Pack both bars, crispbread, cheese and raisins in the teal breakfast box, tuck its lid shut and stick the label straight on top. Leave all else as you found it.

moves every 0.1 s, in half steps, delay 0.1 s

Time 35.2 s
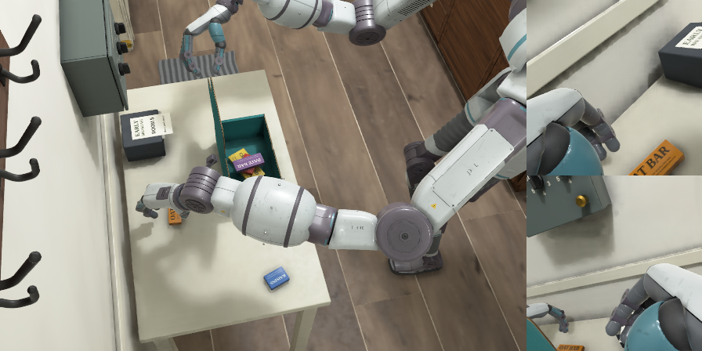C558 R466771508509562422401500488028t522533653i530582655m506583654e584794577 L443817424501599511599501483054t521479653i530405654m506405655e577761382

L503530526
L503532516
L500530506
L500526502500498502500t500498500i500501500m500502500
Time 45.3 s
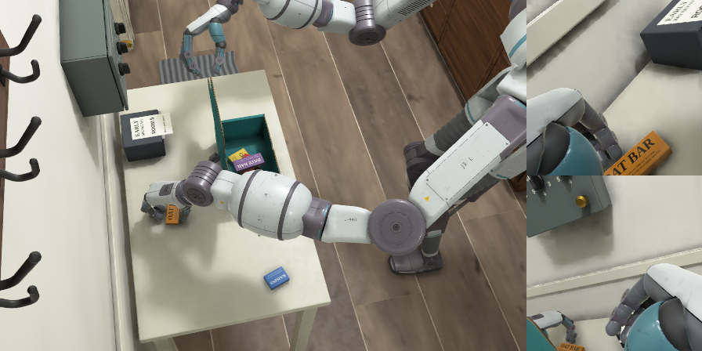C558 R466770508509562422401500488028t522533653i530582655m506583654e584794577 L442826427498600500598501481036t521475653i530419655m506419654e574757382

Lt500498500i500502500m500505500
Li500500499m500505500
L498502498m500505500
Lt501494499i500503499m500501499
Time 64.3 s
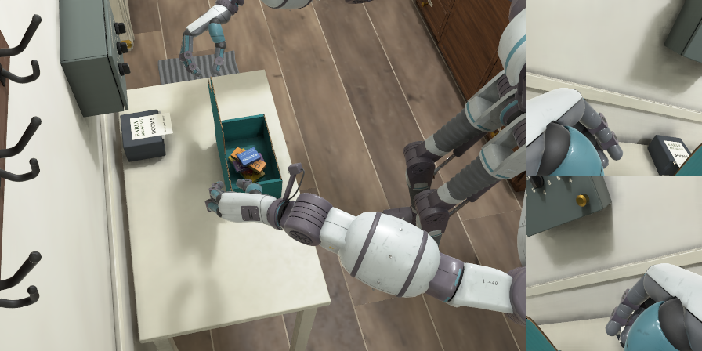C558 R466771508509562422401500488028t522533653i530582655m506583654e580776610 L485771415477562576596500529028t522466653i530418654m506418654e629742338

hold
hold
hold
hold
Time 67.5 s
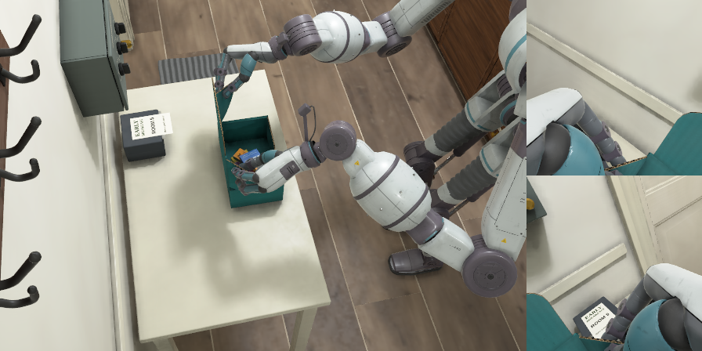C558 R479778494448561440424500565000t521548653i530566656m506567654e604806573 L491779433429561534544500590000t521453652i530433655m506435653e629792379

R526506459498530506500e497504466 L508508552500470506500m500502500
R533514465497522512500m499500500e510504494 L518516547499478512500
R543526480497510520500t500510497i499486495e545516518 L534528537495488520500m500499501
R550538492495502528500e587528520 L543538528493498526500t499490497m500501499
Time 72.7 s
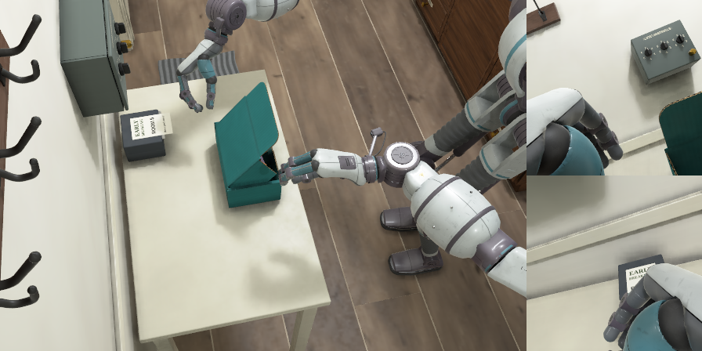C558 R462790486529563428406533491010t522542654i530572655m506573655e561762600 L521775425426567503566573515028t522466653i530418654m506417655e652747338

R490568416505468484500t500506500i500494500m500494500 L488482495474516501500
R502566416507468486500t500506500i500494500m500494500 L490486496478512505500
R512564415507468488500t500502499i500498499m500499499 L494492498486508507500
R515550423508472490500t500506498i500495498m500498499 L498496502492506504500
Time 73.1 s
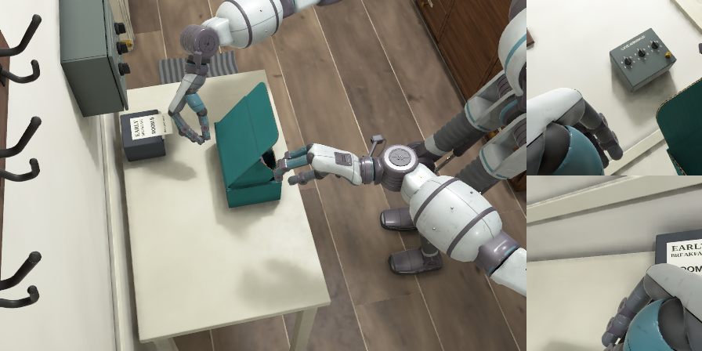C558 R463803470552561440415544471000t522548654i530565655m506567655e551761577 L519772424424565499565576498028t522466653i530418654m506417655e650742336

R517540439508478492500t501510497i500493498m500496499
R514524457508484496500t501513496i500491497m500495498
R511514476506490498500t501506498i500495498m500498499
R505508486504494500500t500502500i499497499m500501501
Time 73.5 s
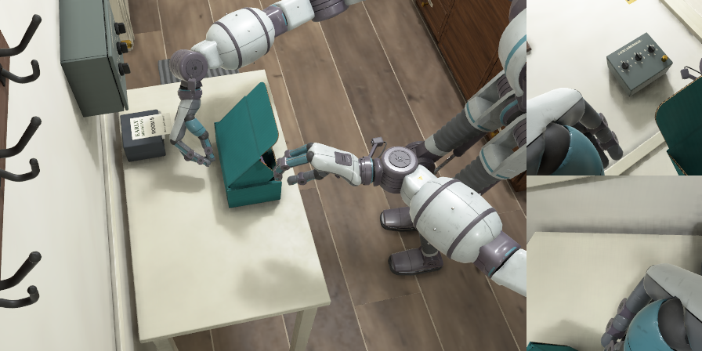C558 R466810460562560451422550462000t521551653i530564655m506564653e547759563 L519772424424565499565576496028t522466653i530418654m506417655e650742335

Rt500502499i499498499m500501501 L500500500
R500500498
hold
hold
Rt501502499 Lt502499500i500495501
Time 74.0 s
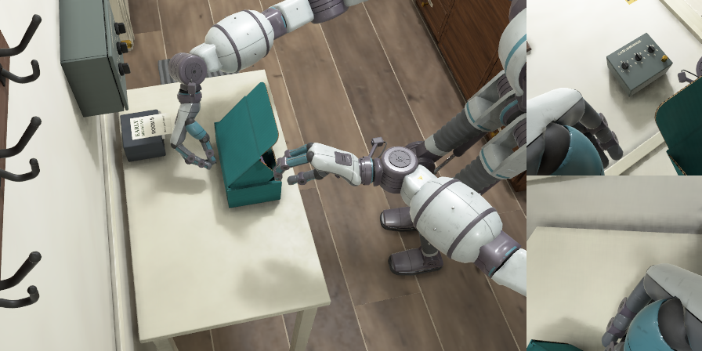C558 R467810459563561452422550462000t521551653i530565655m506565654e547758562 L519772424424565499565576496028t522466653i530418654m506417655e650741335

Lt525494500i503472501m500485504
Ri500498499 Lt552468488i508438490m500451505
Lt560445468i514418467m501414486
Lt538436455i513440467m502417470
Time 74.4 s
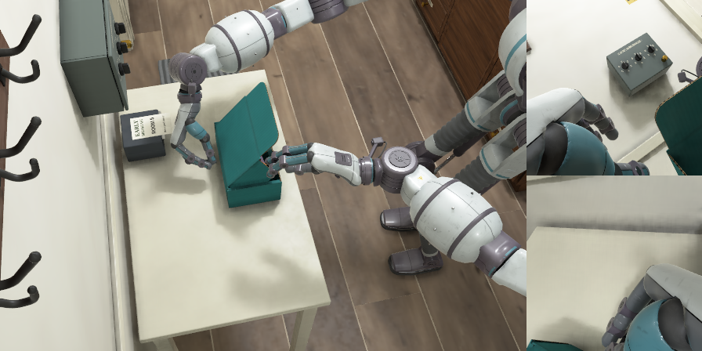C558 R467810459563561452422550462000t521550652i530565654m506565654e547758562 L519772424424565499565576496058t575437642i538354645m506364659e650741335

Lt514455464i508471477m502448469
Lt502479481i504487485m501474475
Lt499492494
Lt498498499
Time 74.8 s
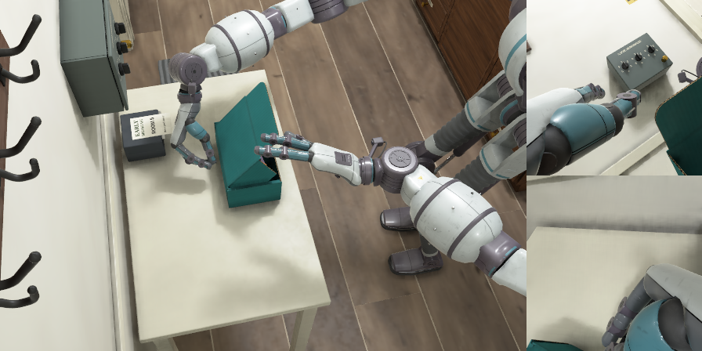C558 R467810459563561452422550462000t521550652i530565654m506565654e547758562 L519772424424565499565576496059t591393606i547321616m508307622e650741335

L500502502
R506500502 L501510526502500496500
R512498505 L502522556502498492500
R514498507e503502522 L503528576503498488500e464580540
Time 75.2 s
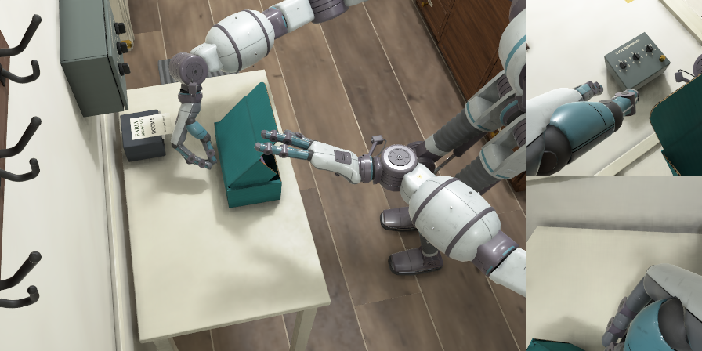C558 R468810460563561452422550462000t521550652i530565654m506565654e548759563 L519774429426567499567574497059t588392606i547320615m508306621e649748338

R512498507 L503528580503500486500
R508498506 L497526576501500488500
R506500502500498500500 L491528572502500490500
L479528567e454572558
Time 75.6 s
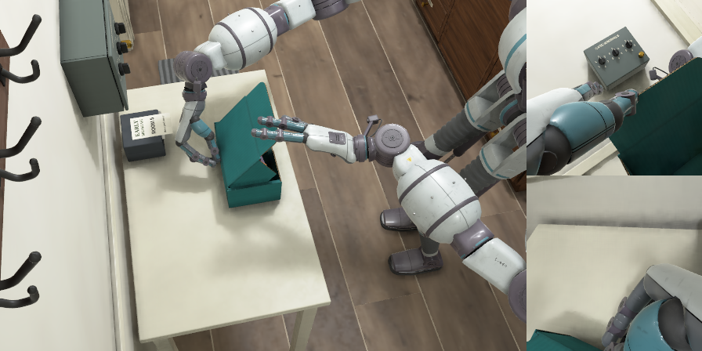C558 R470810461563561452422550462000t521550652i530565654m506565654e548760567 L519780445432573500573568498059t588392606i547320615m508306621e640764349

L467526563e452564558
L464528552498500506500
L468530539497500516500
L477532523495500526500
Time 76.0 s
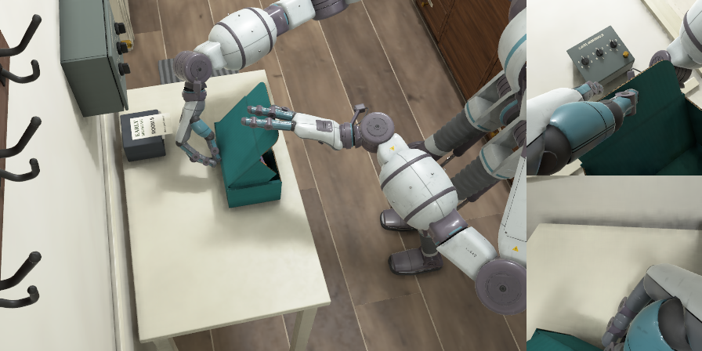C558 R470810461563561452422550462000t521550652i530565654m506565654e548759566 L512786456429570499570571498059t588392606i547320615m508306621e634777360

L483534513493500534500
L484538507494500536500e531540535
L482540505494500536500i499500501e525536533
Rt501504499i500495498m500499499 L480538501492500536500
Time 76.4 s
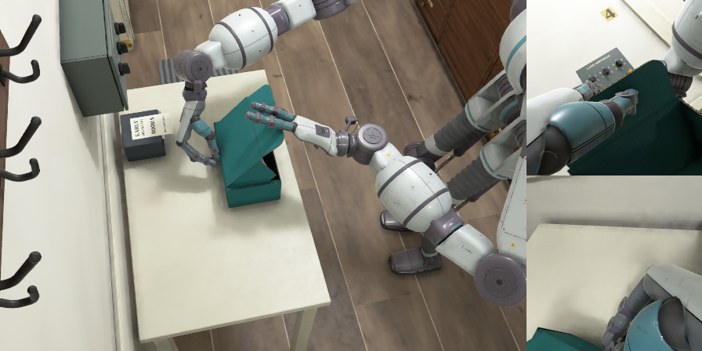C558 R470809461563562452422550462000t521553652i530566655m506565654e548759566 L508790458413550496550587495060t588392606i547318613m507305619e640785367

R500504498t501505499i500493498m500498499 L478538497491500534500m501502502
Rt501505499 L474536495491500534500
Rt501506498i500491497m500497499 L470532493489498534500i501503505
L468526493489498534500i501504505
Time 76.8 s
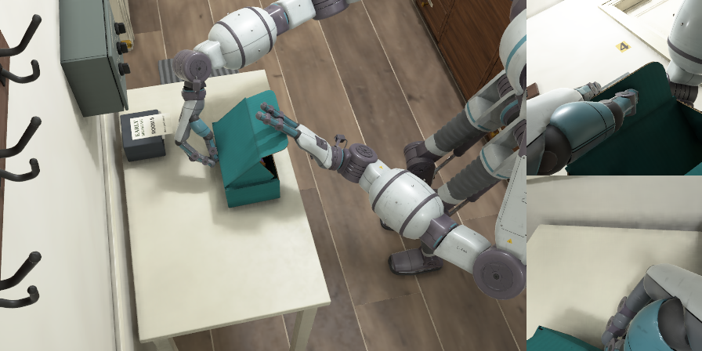C558 R469809461563561452422550462000t521555651i531567655m506564654e548759566 L505795457403524495525596490059t588392606i546318613m508307621e640790373

Rt500500499i500495498m500499499 L472522495491498532500i501504505
Rt499497500i500498499m500501500 L502510498495498520500m500499500
L542500502498498502500
L568486499500500490500
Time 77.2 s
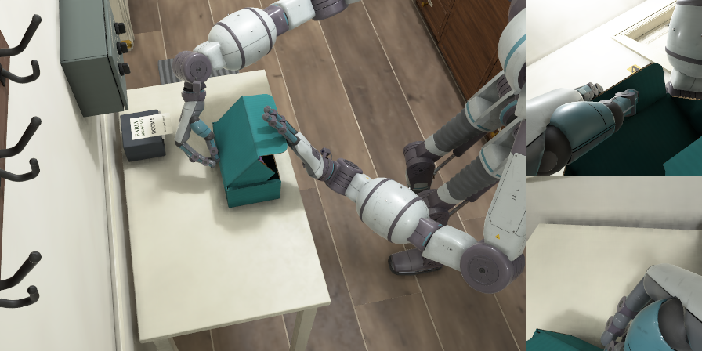C558 R469810461563561452422550462000t521552651i531566655m506565654e548759566 L505797457401510494511599487058t588392606i547321617m508306620e639792375

L574472497501500488500i501500500
Rt500503499i499497499m500499500 L554456494502500492500i500499499
Rt501500500i499498500m500500501 L528446493500500494500i500498498e519476469
Rt501500500m500500501 L498434490500500496500e497478474
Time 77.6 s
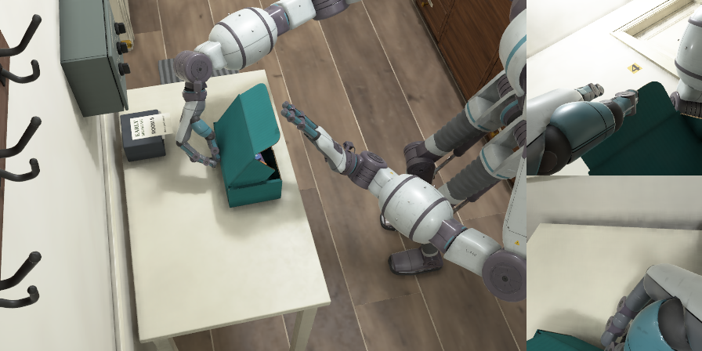C558 R470809461563561452422550462000t521552651i531566655m506565654e548759566 L517789457402517494517598487059t588392606i547320616m508306621e647788369

Rm500501500 L478432491e483484485
Rt500501500m500500499 L478452495e486492493
L490478496500500500500i500499499e492496498
Le500500498
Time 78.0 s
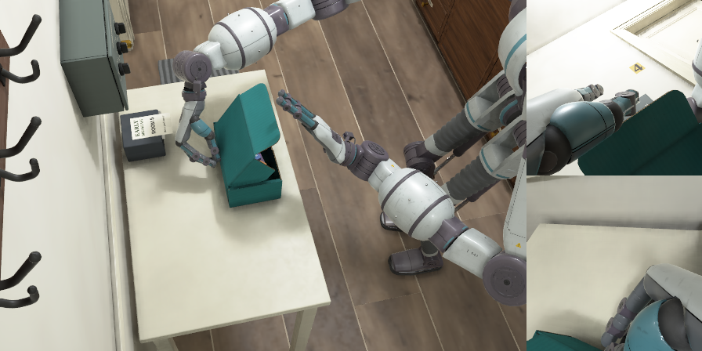C558 R470810461563561452422550462000t520551652i531565655m506565654e548759566 L513779455402518494519597487059t588392606i547320616m508306621e645785367

hold
Ri500498499
R500500500500498500500 L484488497502498496500
R500500498 L464474490504498490500
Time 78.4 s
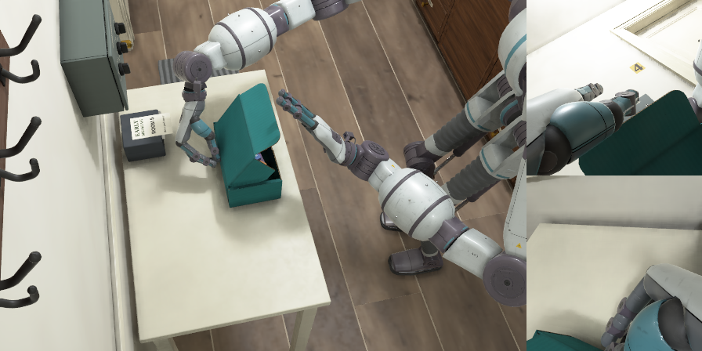C558 R470810461563561453423550461000t520551652i531565655m506565654e548759566 L512778455402519494520597488059t588392606i547319615m508306621e644786367

R498500498500498500500 L449464486503498486500
L449466482503498484500e468488493
L459480488
L474496491
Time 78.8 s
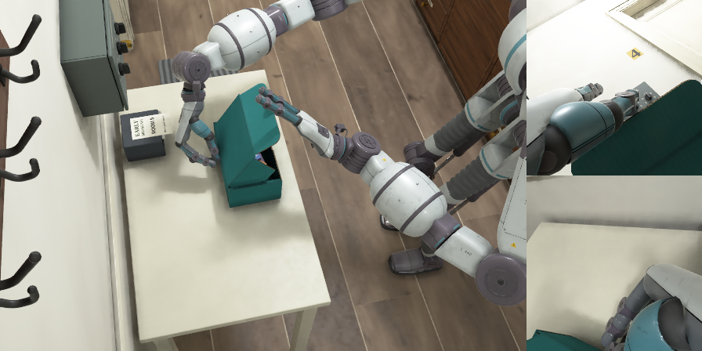C558 R469809461564561453423550461000t520551652i531565655m506565654e548759565 L502772452404528493529595490059t588392606i547319615m508306621e638784366

Rt501502500 L490518496498500508500
L500530498495500520500t499499500
L504542500493498528500
L504544500491498532500t498499501
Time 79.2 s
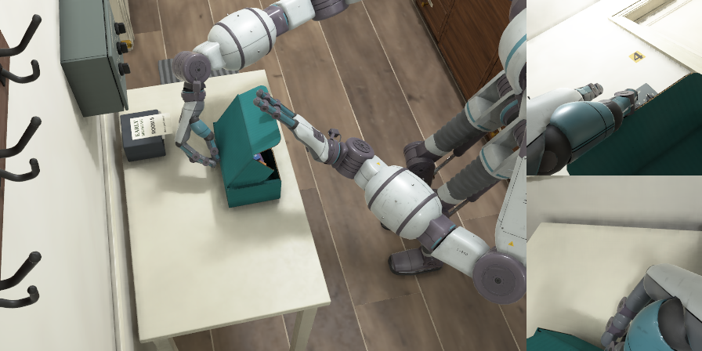C558 R470809461564561453423550461000t521552652i531566655m506565654e548759565 L502776452402517492518598488057t587390605i547319615m508306621e639787369

L500546502493500528500t500500502
L494550500495500520500t501502503
L486554499496498510500t502504503
L482556497t504505503
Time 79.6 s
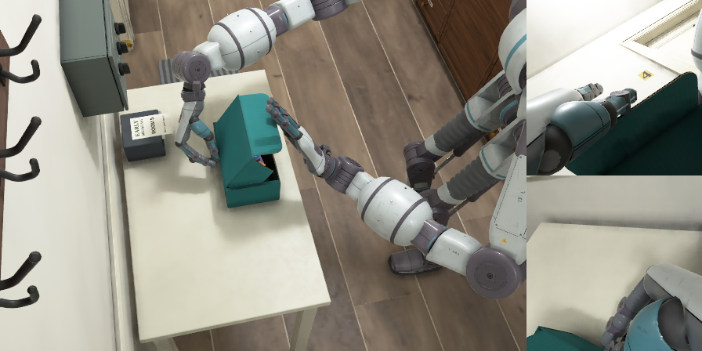C558 R469809461564561453423550461000t521552652i531566655m506565654e547759565 L501785452400502492503599485056t586389606i547319615m508306621e636790373

L474552495498498496500t501503502
L470548493500500490500t501503502
L478536495503500478500t501502501
L492526496507498468500t501502501
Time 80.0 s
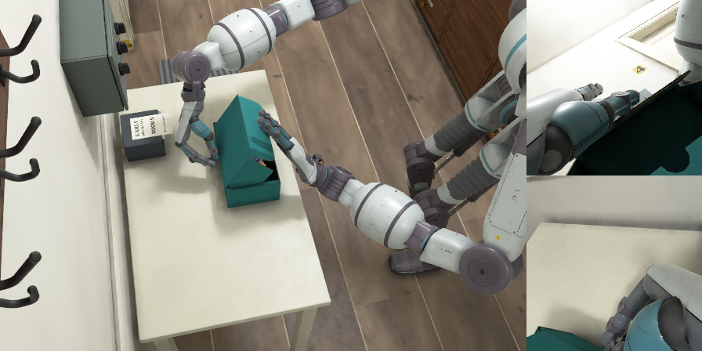C558 R469810461564561453423550461000t521552652i531566655m506565654e548759565 L496795450401509492510599486058t588392608i547319615m508306621e635791375

L506514500504500462500t501501500e527490483
R502500500 L512508499500502460500t501502500e525482473
L512502497498502458500t502503501e519476467
Rt500499500 L510502498496504458500
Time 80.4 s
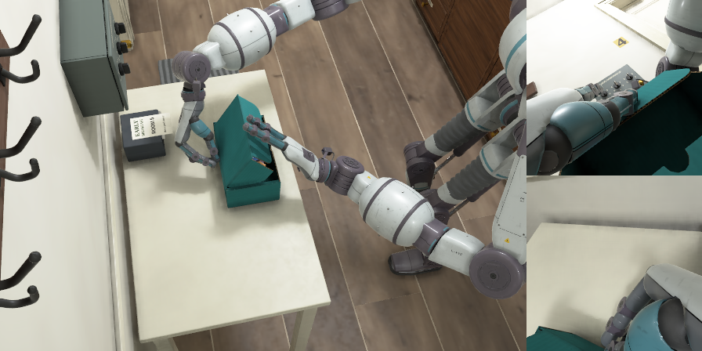C558 R470809461564561453423550461000t521553652i531566655m506565654e548759565 L498798450407536494537592488058t588391606i547319615m508306621e640788370

L510500498498506460500
L510500498498506460500
L510500498498506460500e470452455
Rt501503499i499496499m500499500 L508500500498506460500e458444454
